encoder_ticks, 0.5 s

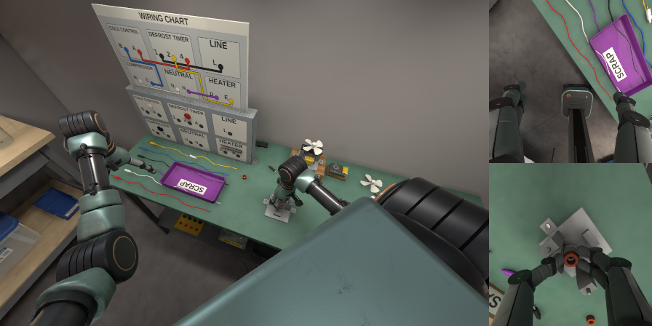R joints -14 29 110 28 -94 -83, 347 -355 897, -1 0 -100, -5 100 0, 19, tips 0 -18 145, 12 17 146, -12 18 147. L joints 46 -15 65 -11 -112 97, 619 116 1078, 0 0 -100, 0 -100 0, 126, tips 0 75 145, 12 -74 147, -12 -74 147. Torso joints 867. Base. Camera 119 -40 1621, 53 -31 -79, -51 -86 0
1888,2379,3304,2369,977,1104,19,0,-18,145,12,17,146,-12,18,147,2575,1883,2789,1925,774,3146,126,0,75,145,12,-74,147,-12,-74,147,867,0,0,2048

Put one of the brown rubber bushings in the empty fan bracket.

1892,2349,3260,2339,1010,1075,16,0,-17,146,12,17,147,-12,15,146,2577,1883,2785,1925,776,3147,126,0,75,145,12,-74,147,-12,-74,147,867,0,0,2048
